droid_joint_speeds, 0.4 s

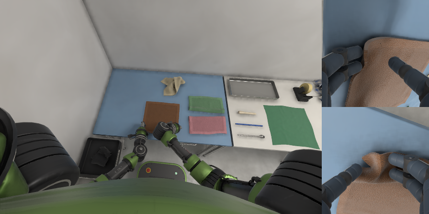R joints -47 -5 86 -45 -92 -61, 388 -40 829, 20 -1 -98, -40 91 -9, 35, tips 0 -27 145, 12 26 146, -12 26 147. L joints -37 -28 94 -90 -41 -68, 378 145 832, 53 1 -85, 83 18 52, 35, tips 0 27 145, 12 -25 146, -12 -25 146. Torso joints 767. Base. Head 6 63. Camera 94 7 1752, 45 5 -89, 10 -99 0

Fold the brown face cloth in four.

[0.02, -0.03, 0.05, 0.00, 0.00, -0.03, 0.73, 0.000, 0.000, 0.000, 0.000, 0.000, 0.000, 0.000, 0.000, 0.000, 0.01, -0.04, 0.04, 0.00, 0.01, 0.00, 0.73, 0.000, 0.000, 0.000, 0.000, 0.000, 0.000, 0.000, 0.000, 0.000, 0.000, 0.000, 0.000, 0.000, 0.00, 0.00]
